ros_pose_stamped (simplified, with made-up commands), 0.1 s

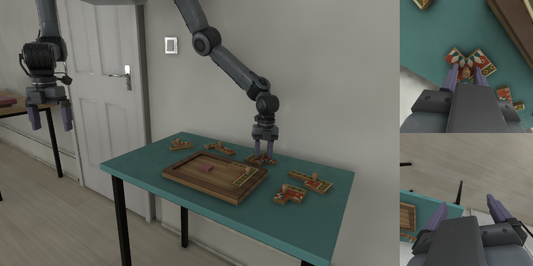R 387 -60 205, 0 0 -100, 0 -100 0, 94. L 128 635 28, 0 0 -100, 4 -100 0, 38. Base. Camera 1090 467 434, -94 -9 -32, -9 100 0
right_pose: {position: {x: 0.3868, y: -0.0596, z: 0.2053}, orientation: {x: 1.000, y: 0.000, z: 0.000, w: 0.000}}
right_gripper: {position: 0.0940}
left_pose: {position: {x: 0.1275, y: 0.6355, z: 0.0282}, orientation: {x: -1.000, y: -0.019, z: -0.001, w: 0.001}}
left_gripper: {position: 0.0383}
base: {forward: 0.0000, left: 0.0000, turn_left: 0.000}

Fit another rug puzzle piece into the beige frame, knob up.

right_pose: {position: {x: 0.3867, y: -0.0592, z: 0.2052}, orientation: {x: 1.000, y: 0.000, z: 0.000, w: 0.000}}
left_pose: {position: {x: 0.1276, y: 0.6355, z: 0.0283}, orientation: {x: -1.000, y: -0.019, z: -0.001, w: 0.001}}
left_gripper: {position: 0.0003}
